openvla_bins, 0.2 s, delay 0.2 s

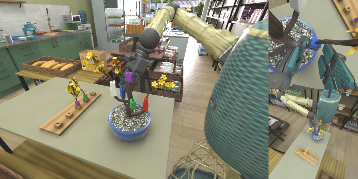R -37 -16 598, -45 86 26, -48 -47 74, 34. Base. Camera 1375, 0 -85 -53

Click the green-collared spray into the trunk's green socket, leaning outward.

127 104 147 128 135 130 78 128 128 128
